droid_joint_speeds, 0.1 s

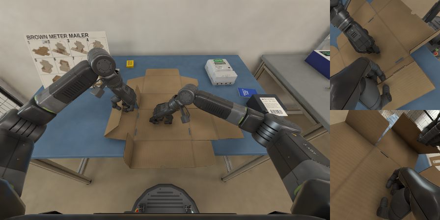R joints 60 25 -72 92 82 -61 -35, 425 18 855, 1 2 -100, -1 100 2, 12, tips 17 28 103, 18 66 105, 6 43 73, -10 41 65, -21 40 58. L joints 64 39 -55 103 79 -102 -33, 425 188 964, -1 44 -90, -2 90 44, 0, tips 17 -34 107, 20 -49 107, 6 -45 63, -10 -42 56, -22 -42 51. Torso joints 315. Base. Head 0 50. Camera 78 1 1400, 63 0 -78, 0 -100 0

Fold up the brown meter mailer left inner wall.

[0.00, 0.00, 0.00, 0.00, 0.00, 0.00, 0.00, 0.83, 0.000, 0.000, 0.000, 0.000, 0.000, 0.000, 0.000, 0.000, 0.000, 0.000, 0.000, 0.000, 0.000, 0.000, 0.000, -0.10, -0.17, -0.33, -0.11, -0.43, 0.00, 0.03, 1.00, 0.000, 0.000, 0.000, 0.000, 0.000, 0.000, 0.000, 0.000, 0.000, 0.000, 0.000, 0.000, 0.000, 0.000, 0.000, 0.000, 0.000, 0.000, 0.00, 0.00, 0.00]
